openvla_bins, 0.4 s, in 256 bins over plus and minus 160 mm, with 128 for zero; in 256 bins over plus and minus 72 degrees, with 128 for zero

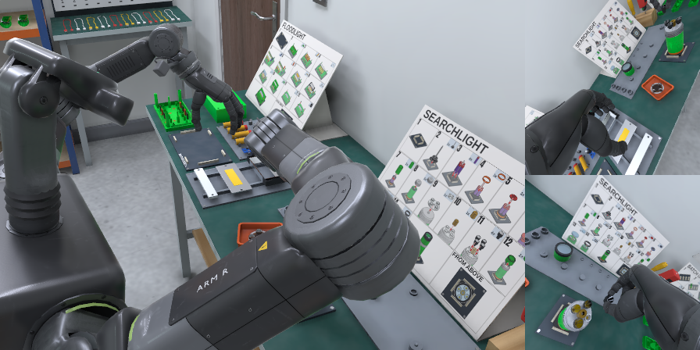R 114 88 879, 1 85 53, 94 -19 28, 5, tips 15 32 124, 16 59 126, 7 45 65, -10 41 58, -22 41 53. L -109 -112 1178, 0 85 53, -99 -8 13, 67, tips 15 -6 124, 21 -88 126, 4 -88 126, -13 -88 122, -28 -90 109. Base. Camera 1533, 0 -85 -53

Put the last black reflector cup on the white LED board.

106 146 136 128 128 128 0 128 128 128 128 128 128 128 128 128 128 128 128 128 128 128 128 128 128 128 128 128 177 128 128 128 128 128 128 128 128 128 128 128 128 128 128 128 128 128 128
